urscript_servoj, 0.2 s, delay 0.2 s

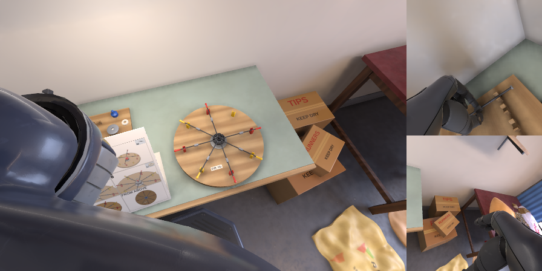R joints 91 85 -41 108 90 -102 14, 362 -400 1253, 0 0 -100, 100 0 0, 96, tips 15 -12 123, 21 106 124, 4 106 125, -13 107 122, -28 104 102. L joints 95 80 -140 61 -117 56 -55, 143 706 812, 0 -1 -100, 67 -75 0, 3, tips 15 -34 124, 16 -60 125, 6 -44 74, -10 -40 66, -22 -39 60. Torso joints 663. Base. Head 25 62. Camera 90 28 1505, 42 20 -88, 42 -91 0
servoj([1.5868, 1.4832, -0.7234, 1.8891, 1.5777, -1.7805, 0.2493]) # right
rq_move(0) # right
set_thumb([0.015, -0.012, 0.123]) # right
set_index([0.021, 0.106, 0.124]) # right
set_middle([0.004, 0.106, 0.125]) # right
set_ring([-0.013, 0.107, 0.122]) # right
set_little([-0.028, 0.104, 0.102]) # right
servoj([1.6590, 1.3976, -2.4418, 1.0607, -2.0497, 0.9710, -0.9557]) # left
rq_move(246) # left
set_thumb([0.015, -0.034, 0.124]) # left
set_index([0.016, -0.060, 0.125]) # left
set_middle([0.006, -0.044, 0.074]) # left
set_ring([-0.010, -0.040, 0.066]) # left
set_little([-0.022, -0.039, 0.060]) # left
set_torso([0.663])
set_base([0.000, 0.000, 0.0000])
set_head([0.4388, 1.0813])

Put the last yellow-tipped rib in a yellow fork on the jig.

rq_move(255) # left
set_thumb([0.015, -0.039, 0.124]) # left
set_index([0.017, -0.055, 0.125]) # left
set_ring([-0.010, -0.041, 0.066]) # left
set_little([-0.021, -0.040, 0.059]) # left
set_head([0.4363, 1.0809])
